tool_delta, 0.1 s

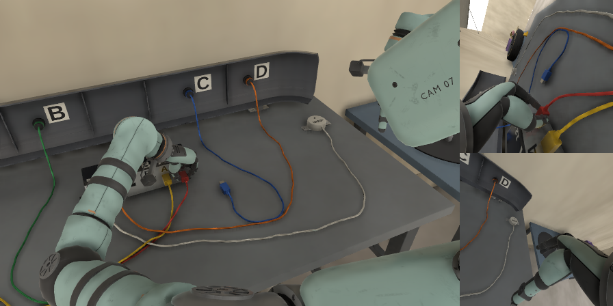R 285 365 600, 0 100 0, 35 0 94, 81, tips 13 -10 103, 18 89 104, 3 90 105. L -122 576 674, -11 95 28, -91 1 -41, 5, tips 14 -26 105, 13 -51 106, 5 -38 53. Camera 619, -1 60 80, 100 2 0

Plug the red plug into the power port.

R501500500500500500500 L498501502500500500495t501482494i503518493m500500500
